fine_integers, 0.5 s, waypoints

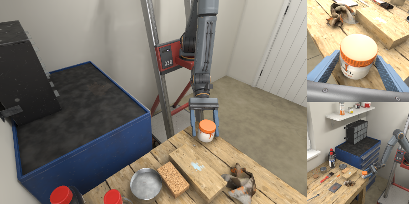R 542 -406 26, 65 -55 -53, -65 -76 0, 88. Camera 812 -882 593, -64 47 -61, 61 80 -3
54217,-40572,2630,23347,-8547,12974,8798

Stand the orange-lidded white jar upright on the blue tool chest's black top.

54200,-40540,2621,23411,-8599,12825,5798
